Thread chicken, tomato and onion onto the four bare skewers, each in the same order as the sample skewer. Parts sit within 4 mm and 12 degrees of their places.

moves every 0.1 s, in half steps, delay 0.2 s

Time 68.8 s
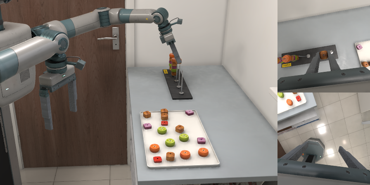C524 R435648517500600500459500409128e379592454 L555663711540591501503499400032e450610743

L507508631
L507512603
L503508564
hold
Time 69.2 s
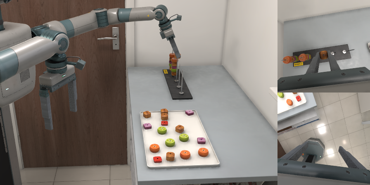C524 R435648518500600500459500409128e379592454 L556664736540591501505499400032e445612747

hold
hold
hold
hold
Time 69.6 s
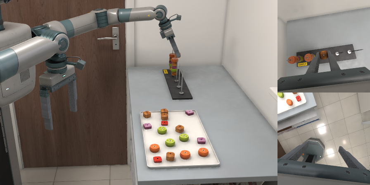C524 R435648517500600500459500409128e379592454 L557665740541591502505500400032e445613747

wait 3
L498496496
hold
hold
L497502498
L497510498
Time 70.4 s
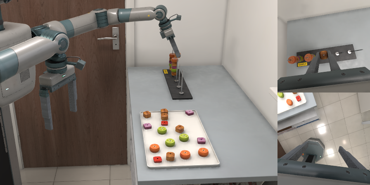C524 R435648517500600500459500409128e379592454 L557665740541591502505500400032e445613747

L497522498
L498536499
L498560499
L498584499
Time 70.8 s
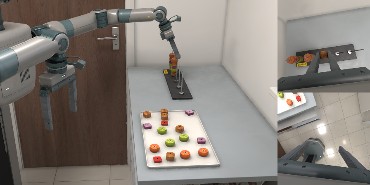C524 R435648517500600500459500409128e379592454 L557668740541591502505500400032e445613747

L498602499e505510496
L497610498e509512494
L497614498e513512492
L497612498e517516489
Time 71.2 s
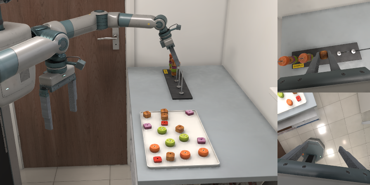C524 R435648518500600500459500409128e379592454 L557683740541591502506500400032e445615747

L497592498e517514489
L497564498500500500515e514512490
L497534498e512506493
Le509502494
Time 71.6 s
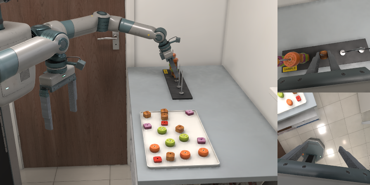C524 R435648518500600500459500409128e379592454 L557697740541591502506500400032e446617746

L497502501
hold
hold
hold
